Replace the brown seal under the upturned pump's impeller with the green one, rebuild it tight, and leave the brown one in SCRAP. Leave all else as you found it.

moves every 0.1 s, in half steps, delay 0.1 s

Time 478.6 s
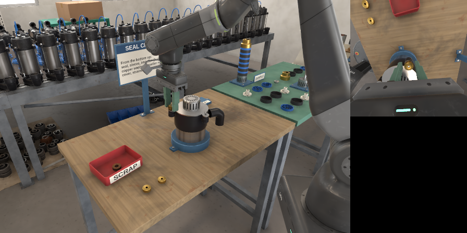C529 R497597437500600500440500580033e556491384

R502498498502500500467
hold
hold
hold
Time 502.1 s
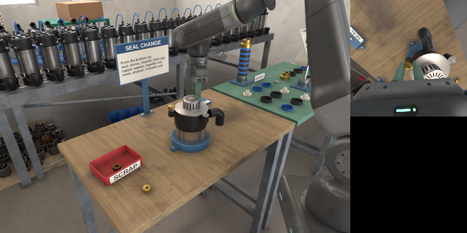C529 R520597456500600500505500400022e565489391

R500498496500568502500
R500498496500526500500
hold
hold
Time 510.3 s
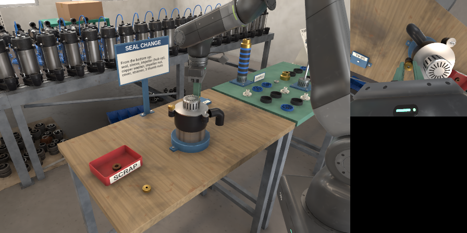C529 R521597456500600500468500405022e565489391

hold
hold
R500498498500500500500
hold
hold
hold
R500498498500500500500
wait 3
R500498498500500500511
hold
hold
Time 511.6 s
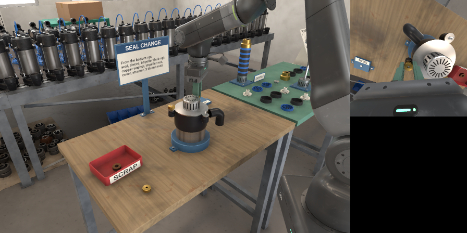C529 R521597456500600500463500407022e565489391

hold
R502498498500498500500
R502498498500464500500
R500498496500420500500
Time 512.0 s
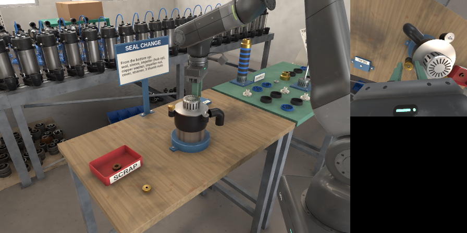C529 R520597456500600500464500407033e565489391

R498498496500394500500
R500498498500386500500
R502498498500384500500
R502500498500386500500
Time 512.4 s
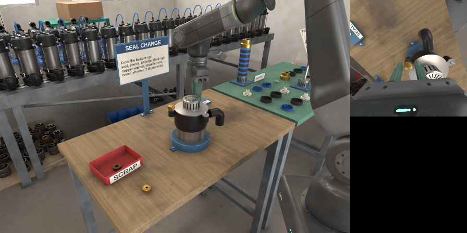C529 R520597456500600500532500405033e565489391

R502500498500386500500
R502498498500386500500
R502498498500386500500
R500498498500386500500
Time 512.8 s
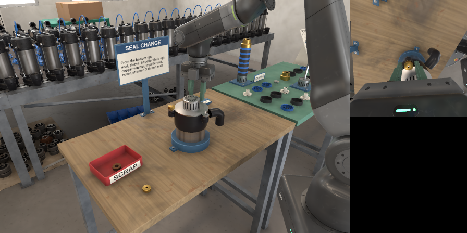C529 R520597456500600500592500461033e565489391

R500498498500386500500
R500498498500386500500
R502498498500386500500
R502498498500386500500
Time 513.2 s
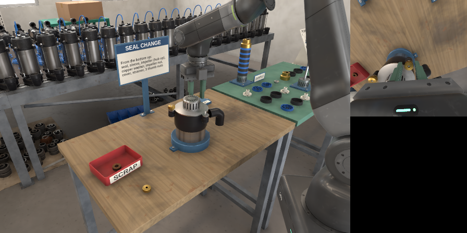C529 R520597456500600500590500543033e565489391

R502498496500386500500
R502498496500386500500
R500498498500386500500
R500498498500386500500
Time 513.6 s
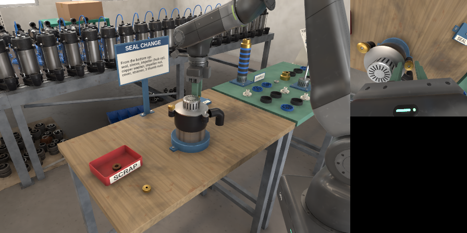C529 R520597456500600500527500596033e565489391

R502500498500386500500
R502500498500384502500
R502498498500384502500
R502498498502386500500
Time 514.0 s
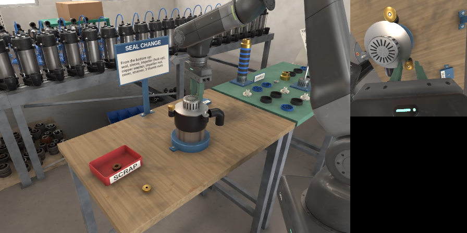C529 R520597456500600500446500584033e565489391

R502498498502386500500
R500498498500386500500
R500498498500386500500
R500498498500388500500
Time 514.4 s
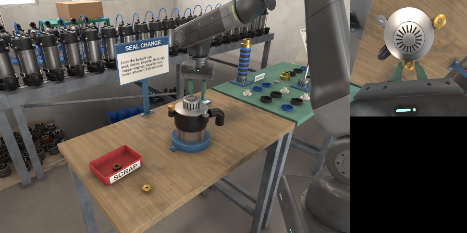C529 R520597456500600500401500515033e565489391

R502498498500420500500
R502498498500464500500
hold
hold
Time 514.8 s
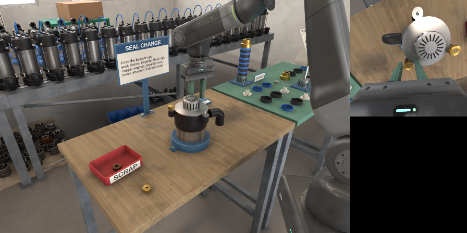C529 R520597456500600500409500459033e565489391

R500498498500502500467
hold
hold
hold
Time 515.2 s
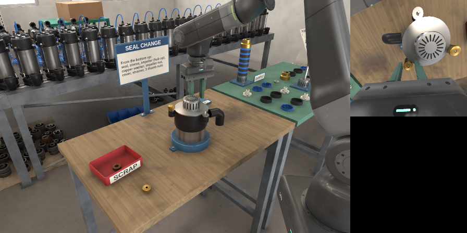C529 R520597456500600500409500459033e565489391

hold
hold
hold
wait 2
R500498496502532502500
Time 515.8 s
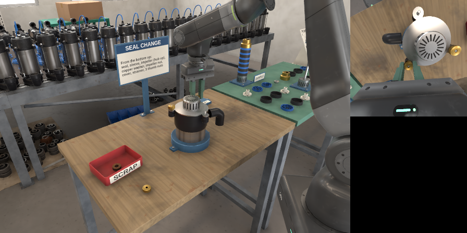C529 R520597456501600500409500459022e565489391

R500498496502578502500
R500498496500606500500
R500498496500614500500
R500498496500616500500
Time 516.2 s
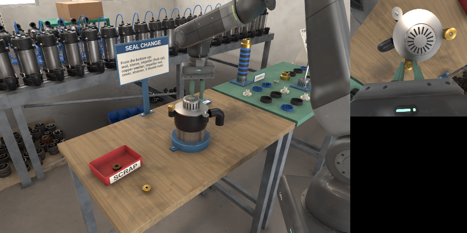C529 R520597456500600500400500505022e565489391

R500498496500616500500
R500498496500616502500
R500498496500616502500
R500498496500616500500
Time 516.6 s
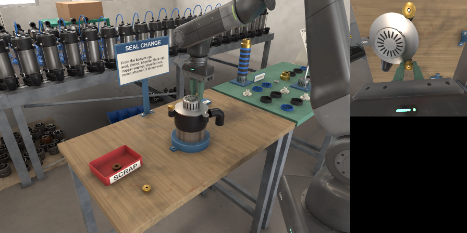C529 R520597456500600500438500578022e565489391

R500498496500616500500
R500498496500616502500
R500498496500616502500
R500498496500616500500
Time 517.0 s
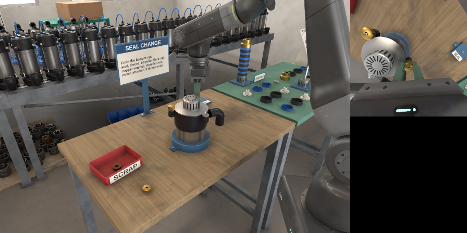C529 R520597456500600500517500598022e565489391

R500498496500616500500
R500498496500616500500
R500498496500614500500
R500498496500614500500
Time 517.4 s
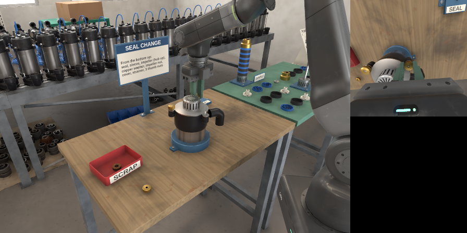C529 R520597456500600500585500552022e565489391

R500498496500616500500
R500498496500616500500
R500498496500616500500
R500498496500616500500
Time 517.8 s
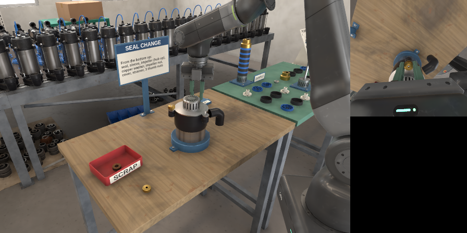C529 R520597456500600500596500471022e565489391

R500498496500616500500
R500498496500616500500
R500498496500616500500
R500498496500616500500
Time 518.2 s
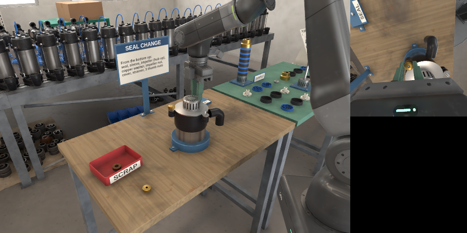C529 R520597456500600500542500409022e565489391

R500498496500614500500
R500498496500582500500
R500498496500536500500
hold
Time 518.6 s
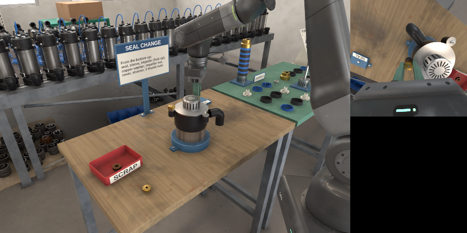C529 R520597456500600500468500405022e565489391

hold
R502498498
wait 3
R500498498500500500511
hold
hold
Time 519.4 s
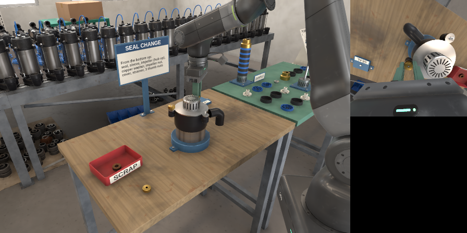C529 R520597456500600500465500406022e565489391

hold
R502498498500492500500
R502498496500452500500
R500500496500408500500
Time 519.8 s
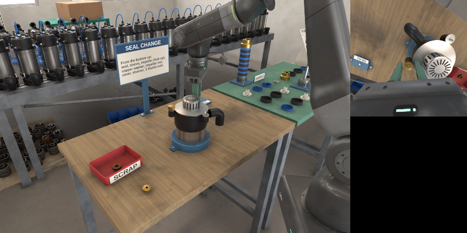C529 R520597456500600500471500404033e565489391

R500500496500388500500
R502498498500384500500
R502498498500382500500
R502498498500382500500
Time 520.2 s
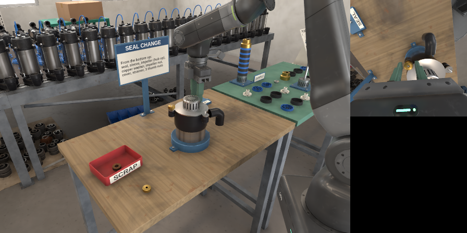C529 R520597456500600500550500413033e565489391

R500498498500382500500
R500498498500382502500
R502498498500382500500
R502498498500382500500
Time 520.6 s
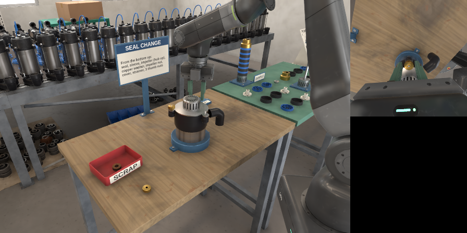C529 R520597456500600500599500483033e565489391

R500498498500382500500
R502498498500382500500
R502498498500382500500
R502498498500382500500
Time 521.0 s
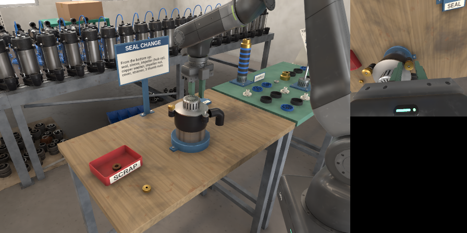C529 R520597456500600500576500565033e565489391

R500500498500382500500
R500500498500382500500
R502498498500382500500
R502498498502390500500
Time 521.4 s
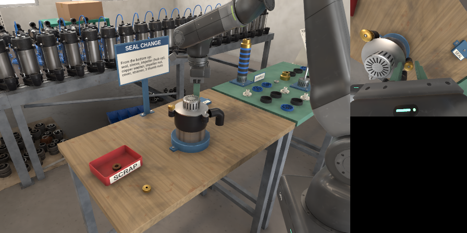C529 R520597456500600500500500600033e565489392

R502498496502430500500
hold
hold
hold
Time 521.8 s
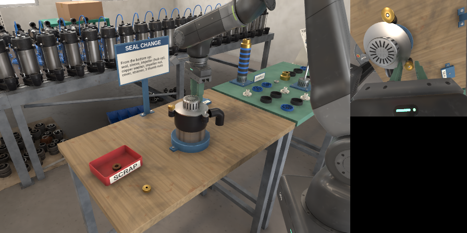C529 R520597456500600500459500591033e565489391

R500498500500500500467
hold
R502498498
hold
hold
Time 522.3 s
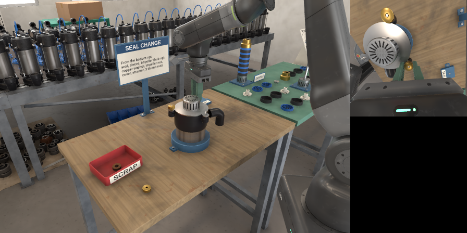C529 R520597456500600500459500591022e565489391

hold
R502498496500526502500
R502498496500570502500
R502498496500602500500
R502498496500612500500
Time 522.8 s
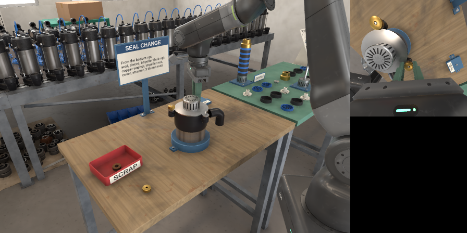C529 R520597456500600500491500600022e565489391

R502498496500614500500
R502498496500614500500
R502498496500614500500
R502498496500614500500
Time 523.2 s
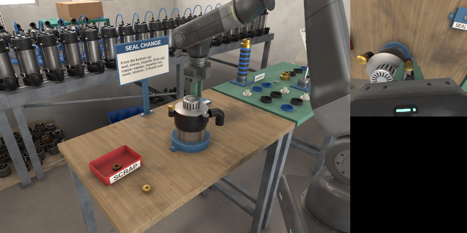C529 R520597456500600500567500574022e565489391

R502498496500616500500
R502498496500616500500
R500498496500614500500
R500498494500614500500
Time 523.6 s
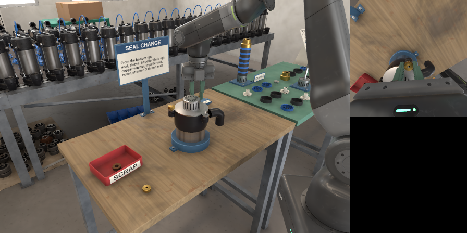C529 R520597456500600500600500499022e565489391

R500498494500614500500
R500498496500614500500
R500498496500596500500
R500498496500562500500
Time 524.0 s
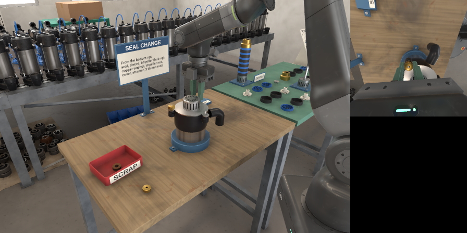C529 R521597456500600500568500426022e565489391

R498498496500538500500
R498498496500532500500
R498498496500528500500
R498498496500520502500
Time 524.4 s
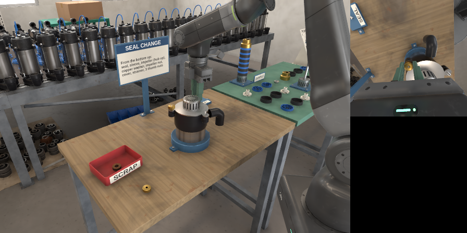C529 R521597456501600500544500410022e565489391

R498498496500514502500
R500498498500498500500
hold
hold
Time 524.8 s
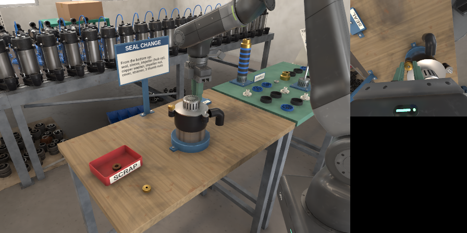C529 R521597456500600500541500409022e565489391

hold
hold
R500498498500512500500
R500498498500524502500
R502498498500530502500
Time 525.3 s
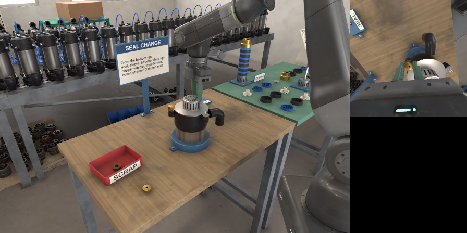C529 R520597456501600500537500407022e565489392

R502498498502528500500
R502498498502520500500
R502498498500510500500
hold
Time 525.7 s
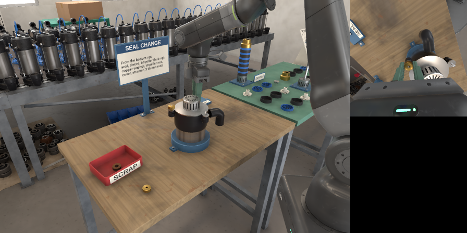C529 R520597456500600500523500403022e565489391

hold
R502498498500504500514
hold
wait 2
R500496498
